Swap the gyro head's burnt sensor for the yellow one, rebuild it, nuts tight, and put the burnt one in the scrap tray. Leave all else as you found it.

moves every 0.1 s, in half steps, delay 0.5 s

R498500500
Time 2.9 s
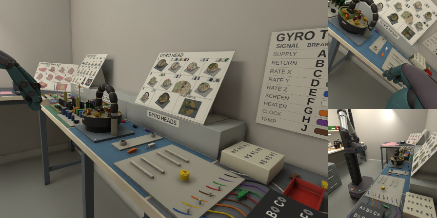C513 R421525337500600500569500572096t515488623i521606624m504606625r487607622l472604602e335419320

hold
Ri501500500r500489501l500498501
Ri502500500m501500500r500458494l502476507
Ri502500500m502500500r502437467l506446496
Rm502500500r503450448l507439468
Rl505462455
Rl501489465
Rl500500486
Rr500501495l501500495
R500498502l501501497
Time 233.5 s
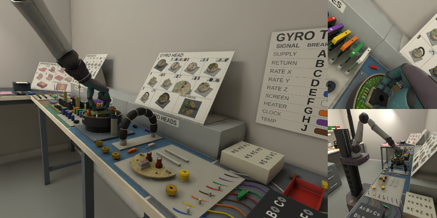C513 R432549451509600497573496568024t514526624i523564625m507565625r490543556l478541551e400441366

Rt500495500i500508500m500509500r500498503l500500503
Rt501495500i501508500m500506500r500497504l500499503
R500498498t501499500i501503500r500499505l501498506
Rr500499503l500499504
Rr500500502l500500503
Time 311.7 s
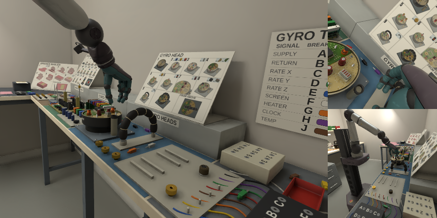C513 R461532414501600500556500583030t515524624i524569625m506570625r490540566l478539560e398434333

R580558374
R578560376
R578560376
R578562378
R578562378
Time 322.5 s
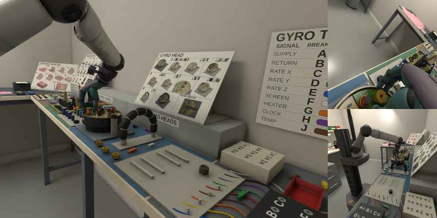C513 R423550445500600500406500534031t515524624i524570625m506570625r490541559l478540554e444469356

hold
R498490498
R498472498
R500466498
R500474498
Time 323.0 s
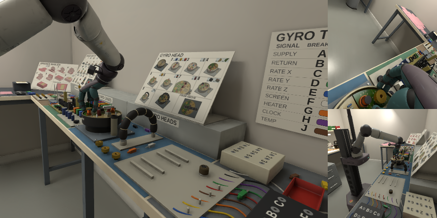C513 R423550445500600500406500533031t515524624i524570625m506570625r490540566l479539559e444469356

hold
hold
hold
R500484498500480500500t500505500i500496500m500496500
R502472498500460500500
R502472500500444500500i500496500m500496500
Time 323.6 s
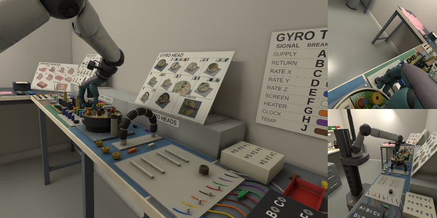C513 R423545445500600500406500534031t515524624i524570625m506570625r490540566l479539560e443467355

R500484500500440500500t500504500i500496500m500495500
R498494498498440500500i500496500
R498500498498440500500t500503500i500496500m500495500
R498504498500440500500t500504500i500496500m500495500
R498512500500440500500t500504500i500496500m500495500
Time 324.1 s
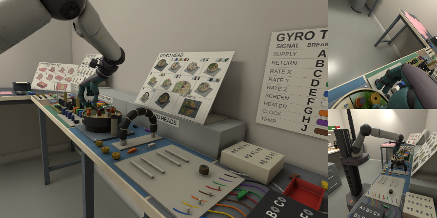C513 R423543445500600500403500524025t515527624i524567625m506567625r490540566l479539560e443468357

R498522500500440500500t500504500i500496500m500496500e494538554
R500530500500450498500t500502500i500498500m500500501e495536544
R500526498500508498500t501509497i499496499m500495498r500500499l500500499
R502516496500572498500t500502500i500498500m500499500r499500500l501500500
R504510494500620500500t501508497i499496499m500495498r500500499l500500499
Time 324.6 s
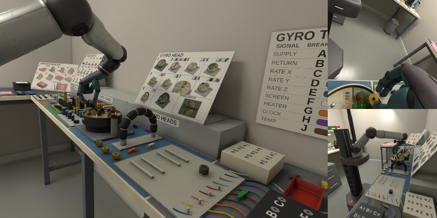C513 R423541445500600500402500479014t515532624i524561625m506560625r490540566l479539560e443475368

R504510496500638500500t501515494i498492497m499492496r500500497l501500497
R504510496500644500500t502514495i498493498m499493497
R504510496502646500500t501509496i499495498m500496498r500500497
R504508496502646498500t501507497i499496499r500500497l501500498
R504510494502646498500t499492503i501504502m501505502r500500502l500500502
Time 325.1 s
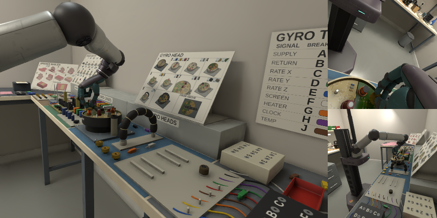C513 R423546445500600500406500467000t516540623i524556624m506555624r490540566l479539559e443478371

R502510494500642498500i501505503m500505502r500500502l500500502
R502512494500638500500i501506503
R502512494502614500500t500494502i501507503r500500502l500500502
R504512494502586500500t501494502i501509503m500503502
R504512494502564498500t501493503i501510503e403464535
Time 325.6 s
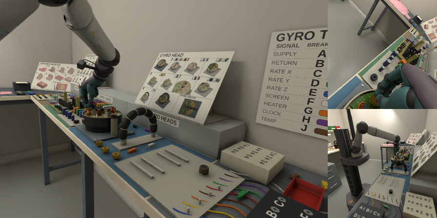C513 R423546444500600499423500564000t516545621i523552623m506551623r490540562l479539556e439461349

R504512494500556500500t501492503m500503502e413474537
R504512494500554500500t501491503i502511503e413482539
R502512494500552500500t500490502m500503501e409486543
R502512494500552500500t500489502i502510502e409492543
R500512494500552500500t500488502i502510502m500503501e415498540
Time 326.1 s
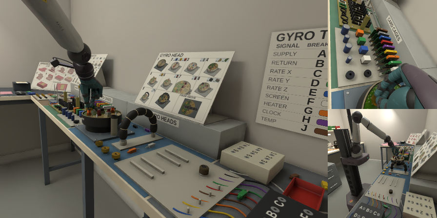C513 R423546444500600500504500600000t514542623i523552624m506555624r490540565l479539559e410439349

R500512494500552500500i502511503e423502538
R500512494498550500500e433506536
R502512494498550500500t500503500e443508534
R502512496498564500500t500506499m501501501e441512542
R502512496500588500500t500506499
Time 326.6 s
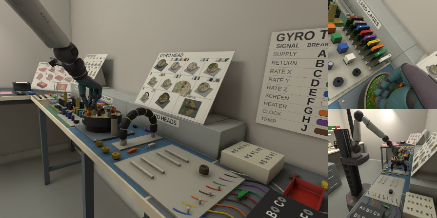C513 R423546444500600500542500591000t515541623i523554625m506556625r490540566l479539559e391435357

R500512498500612500500
R500512498500630500500i502508502e431546588
R500512498500638500500m500500501
R500512498500642502500
R500512498500644502500m499500501
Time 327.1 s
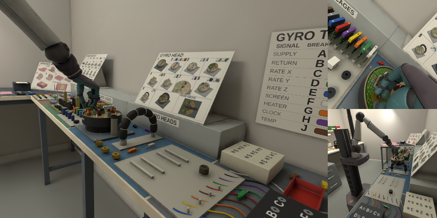C513 R422545444500600500573500569008t515534625i524557625m506558625r490540566l479539559e376436363

R500512498500644502500i502507502
R500512498498644502500
R500512498500644502500i501507502
R500504498500630504500
R500480498500586504500i501506502
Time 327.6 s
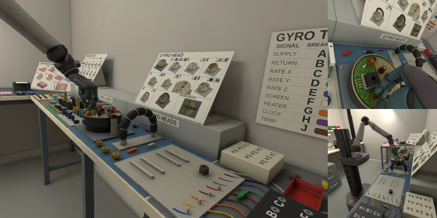C513 R422546445501600501599499484005t515537625i524557626m507557625r490540566l479539559e363444379

R502462496500542504500
R502462496i500501500
Ri499495498m500500499
Ri499494498m500499499
hold
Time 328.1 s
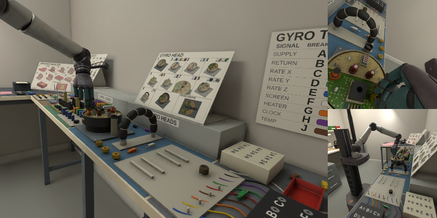C513 R423546445502600500534499406005t515537625i524558626m506556626r490540566l479539559e368461400

hold
R500502496502454500500
R500504496502406500500
R496502494500370500500
R498500494500360498500
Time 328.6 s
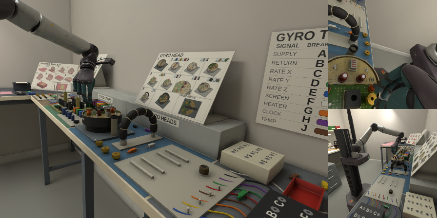C513 R423541445500600500517500401006t515537624i524559626m506557626r490540566l479539559e371462401

R498498494500358498500
R500498494500356498500
R500498494500356498500
R498500496500358500500
R498500496502366500500
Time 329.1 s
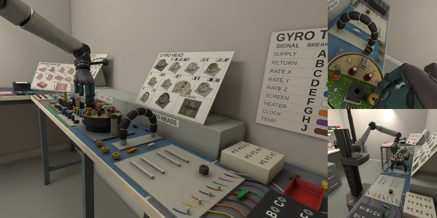C513 R423541445499600500556501417004t515537624i524557625m506556625r490540566l479539559e366455394

R498500496502374500500
R500498494502390500500
R502498496502412500500
R502496498502428500500
R502496498502438500500
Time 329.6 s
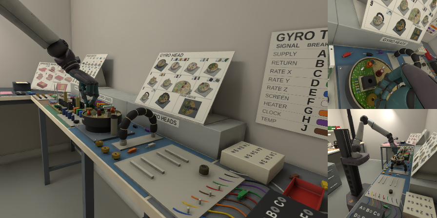C513 R423541444500600499600500509004t515537624i524557625m506556625r490540566l479539559e366440372

R502496496502440500500e565498468
R502498496502440500500
R502498498502440500500e573506472
R502498498502440500500
R502496500502440502500e577514476
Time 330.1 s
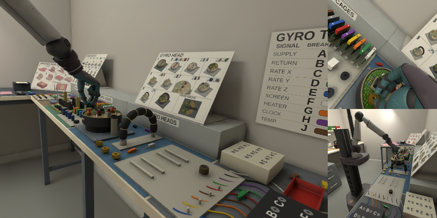C513 R423542444499600499564501576004t515537624i524557625m506556625r490540566l479539559e379434359

R502498500502434502500
R502498500500410502500
R502498500500382500500
R504496500502364502500
R504496500502358502500
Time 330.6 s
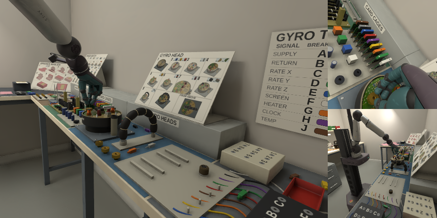C513 R423542444501600499525501597004t515537624i524557625m506556625r490540566l479539559e394435352

R504498498500358502500
R502502498500358500500
R500510500498358500500
R500516500498358500500
R498526500496358498500
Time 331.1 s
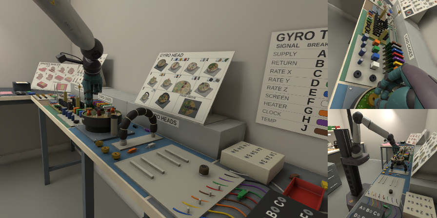C513 R423541444501600499455501589004t515537624i524557625m506556625r490540566l479539559e418443349

R498532500496380498500
R498528498496462498500
R500520496498552498500
R504510494498614498500
R504510494498636498500
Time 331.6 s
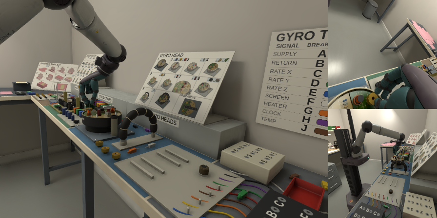C513 R424542445500600502400500504004t515537624i524557625m506556625r490540566l479539559e436463364

R502510496498642500500i500501501
R502510494500644500500
R502510494500644500500m501501500
R502510494500644498500i500503501
R500510494498640498500i500504501
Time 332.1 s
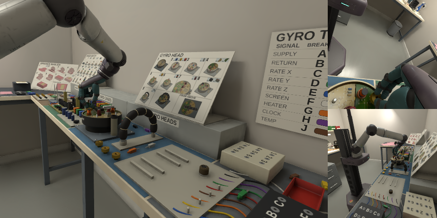C513 R423546445500600501401500488004t515537624i524555625m506556625r490540566l479539559e437467369

R500512492498632498500i500505501m500501501
R502510492500608498500i500506502m500501501
R502510492500580498500
R502510494500560498500i501506502
R502510494500552500500m500501501e425484530
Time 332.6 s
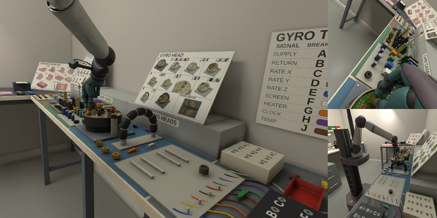C513 R423546445499600500441499581002t515537624i523553625m507556625r490540566l479539559e426449351

R500512494498550500500e425488534
R500512494498550500500i501506502e421492536
R500512494498550500500m500502501e415496540
R500512494498550500500i501507502e413500543
R500510494498548500500i502507502e413506543
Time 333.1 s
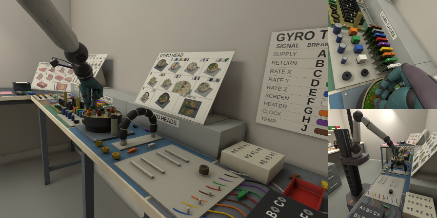C513 R423546444500600500512500599003t515537624i523555625m507556625r490540566l479539559e401437353

R500510494498548498500e417510540
R500510496498548498500i502507502m499501502e425514538
R500512496498552500500e429516540
R500512496498568500500e419524548
R500510496498586500500i502507502
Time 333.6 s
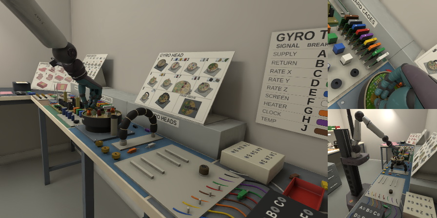C513 R423546444499600501547499588004t515537624i523555625m507556625r490540566l479539559e384435359

R498510496498604500500
R498510496498620500500
R498510498498632500500m501502502
R498510498498640500500
R498510500498642500500i502508503
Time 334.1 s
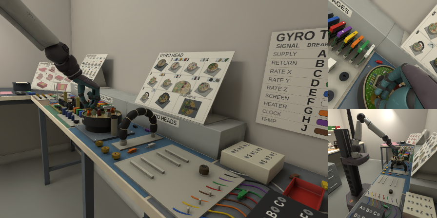C513 R423546444499600501577500564003t515537624i523556625m506556625r490540566l479539559e368437367

R498510500500644500500m500503502
R498510502500642500500i501508502m500503501
R500512500500642500500
R500502500500624502500
R502476498500582502500
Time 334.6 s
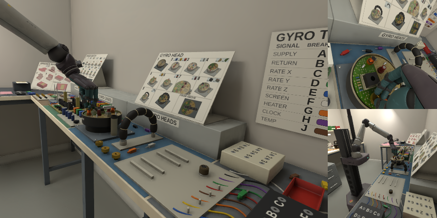C513 R423546444500600500598500481004t515537624i524556625m506555625r490540566l479539559e352450383

R502460498i501506502
R502460496i500501500m500500499
R500476496500502500500i499494499m500499499
Ri499494498m500498499
R500498498i499495499
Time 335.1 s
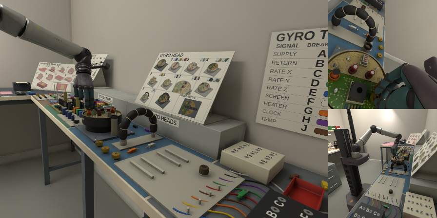C513 R423546445501600500532500405005t515537624i524557626m506557626r490540566l479539559e359468404

hold
R498500498500482500500
R496504496500440500500
R494506496502396500500
R494502494502368500500
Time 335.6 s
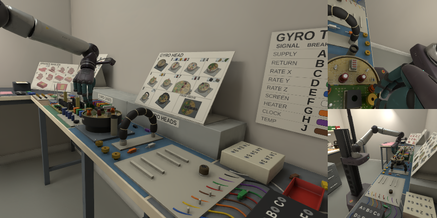C513 R423540445500600500516500401006t515537624i524558626m506557625r490540566l479539559e363468405

R498498494500360498500
R500498494500358498500
R502500494500358498500
R500500494500356498500
R500498494502362498500
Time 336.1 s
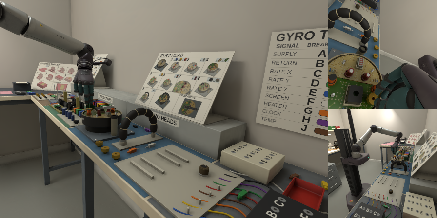C513 R423541445499600500544500410004t515537624i524556626m506556625r490540566l479539559e358464401

R500498494502372500500
R500500496502384500500
R502498496502402500500
R502496498502420500500
R502494498502434500500e571484460
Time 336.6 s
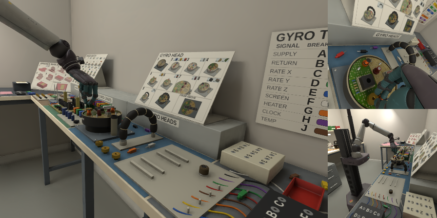C513 R423542444499600499600501494004t515537624i524556626m506556625r490540566l479539559e354446378

R502496498502442500500
R502496496502444500500e567494470
R504498496502444500500
R504496496502444500500
R504496498502444500500e575506474
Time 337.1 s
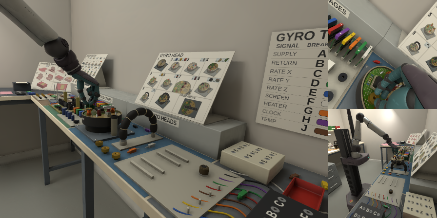C513 R422542444499600499572501570004t515537624i524556626m506556625r490540566l479539559e371435362

R502496498502446500500
R500498500502446500500
R500498498502432502500
R502498500500406502500
R504498500500382502500
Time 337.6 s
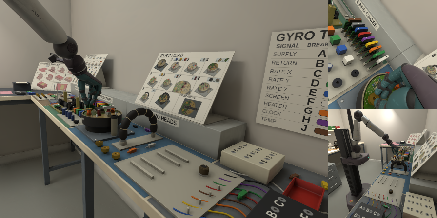C513 R423542444500600499536501593004t515537624i524556626m506556625r490540566l479539559e386434355

R504498500502368500500
R504498500502362502500
R502500498500358502500
R504504498498358500500e576586584
R502510498498358500500
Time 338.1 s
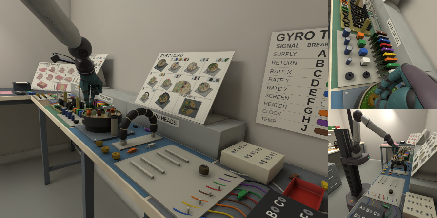C513 R423542444500600499488501599004t515537624i524556626m506556625r490540566l479539559e403437352

R500518500498358498500
R498528500498358498500
R498534500496394498500
R498528498496480498500
R500518496496566498500
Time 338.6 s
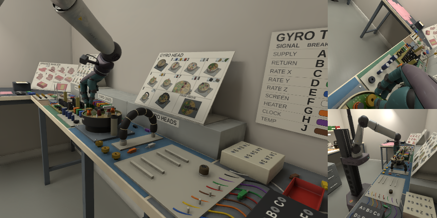C513 R423541445500600501409500541004t515537624i524556626m506556625r490540566l479539559e426452360

R504512494498620498500
R504512494500638500500i500502500
R504510494500644500500
R502510494500644498500i501504501
R502510494498644500500m500501501
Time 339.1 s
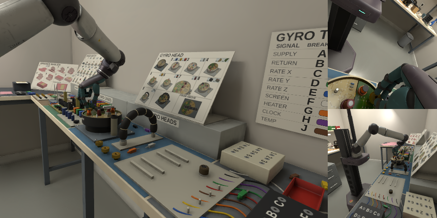C513 R423546445499600501408500460004t515537624i524555625m506556625r490540566l479539559e431467377

R500510494498644500500t500501500i501505502e401422455
R500510492498646500500i501506502
R498510490498634498500i501507502
R498510490500604498500
R498512492500576500500i502507502
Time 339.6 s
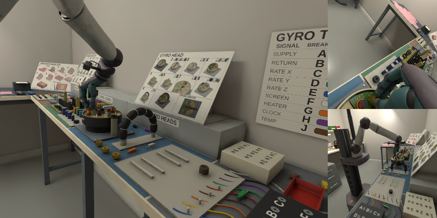C513 R423546445500600501415499552003t515537625i523554624m506556625r490540566l479539559e426452359

R498512494500558500500i502507503
R498512494498552500500e433490526
R496512494498550500500i502508503m500501502e429494530
R496512494498550500500m500500501e423498534
R496514494498550500500i502509502
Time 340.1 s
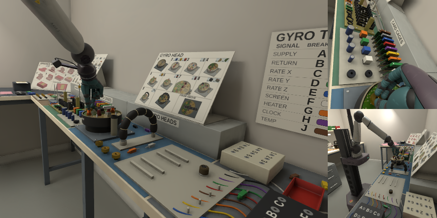C513 R423546444500600500498500600003t515537625i523554624m506557625r490540566l479539559e403438354

R496514494498548502500
R496514496498548502500i502509502e413510545
R496512496498548500500i502509502e415516542
R496512496498548500500e417520542
R496514496498560500500i502509503e407528547
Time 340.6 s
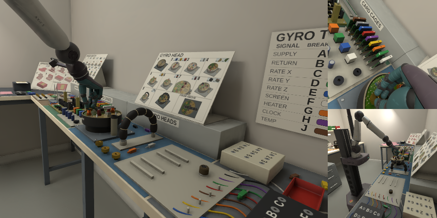C513 R423546444500600501538499593003t515537625i523554625m506557625r490540566l479539559e387435358

R496514496498578502500
R494512498498594500500
R494512498498610500500m500499501
R494512500498626500500i502509502
R496512500500638500500
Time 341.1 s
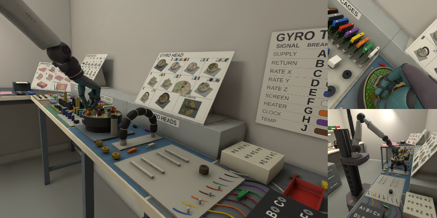C513 R423546444500600501568499574004t515538625i524556625m506557625r490540566l479539559e369437366

R496512502500642500500
R496512502500642500500
R498512502500642502500m500499500
R498512502500642502500i502507502
R500510502500640502500
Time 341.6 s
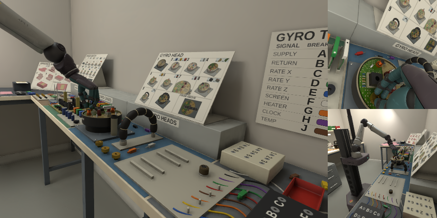C513 R423546444500600500599500512004t515538625i524556626m506557626r490540566l479539559e346449380

R500490502500604502500
R502464500500558502500i501506501
R502456498i501505501
R500464496502506500500i499496499
R500486496i498494499
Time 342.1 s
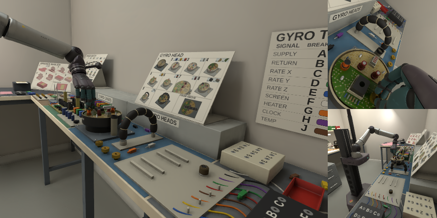C513 R423546445501600500559500419004t515538625i524558626m506557626r490540566l479539559e347470402

Ri498494499m500501500
hold
R500498498500496500500
R498502496500462500500
R498508496500416500500
